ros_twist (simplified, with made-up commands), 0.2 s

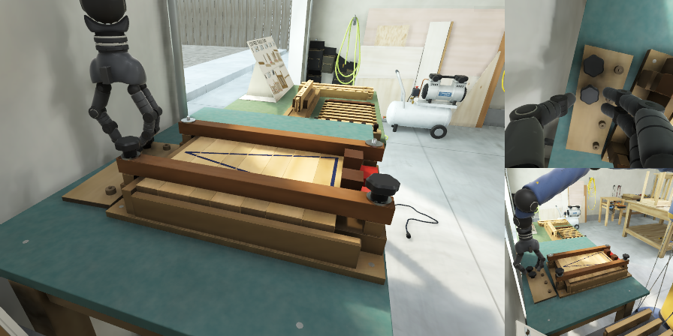R 989 -50 67, 0 0 -100, -88 -47 0, 45, tips 0 -34 176, 15 33 178, -15 33 178. Base. Camera 416 316 310, 49 -74 -46, -83 -55 1

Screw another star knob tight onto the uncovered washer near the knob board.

twist: {linear: {x: 0.003, y: 0.004, z: -0.065}, angular: {x: 0.00, y: 0.00, z: 0.00}}
gripper: {position: 0.045}
thumb: {thumb_x: 0.000, thumb_y: 0.000, thumb_z: 0.000}
index: {index_x: 0.000, index_y: 0.000, index_z: 0.000}
middle: {middle_x: 0.000, middle_y: 0.000, middle_z: 0.000}
cmd_vel: {linear: {x: 0.000, y: 0.000}, angular: {z: 0.00}}
